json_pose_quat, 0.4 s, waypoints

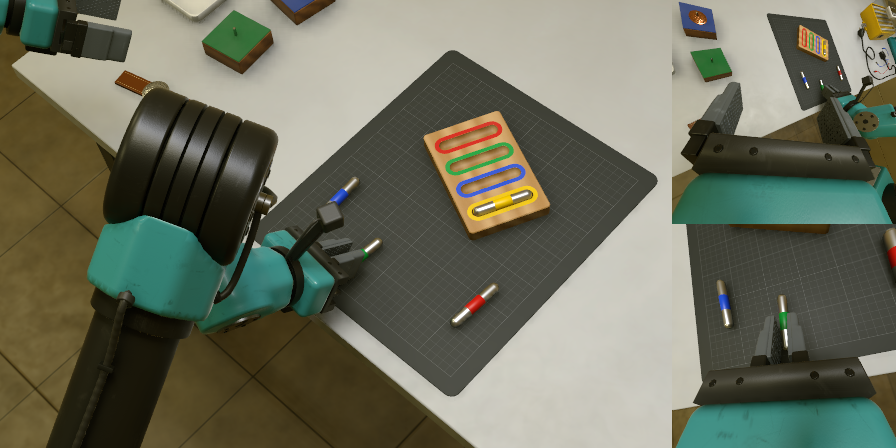R 611 -153 27, 77 -25 -59, -31 -95 0, 12. L 664 171 229, 55 -68 -49, -63 -72 30, 94. Camera 93 -610 1166, 41 36 -84, 52 -84 -11
{"right": {"position": [0.611, -0.153, 0.027], "rotation": [0.070, 0.881, -0.142, 0.446], "gripper": 0.012}, "left": {"position": [0.664, 0.171, 0.229], "rotation": [0.293, 0.831, -0.233, 0.411], "gripper": 0.094}}

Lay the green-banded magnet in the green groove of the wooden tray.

{"right": {"position": [0.615, -0.155, 0.078], "rotation": [0.076, 0.878, -0.154, 0.448], "gripper": 0.000}}
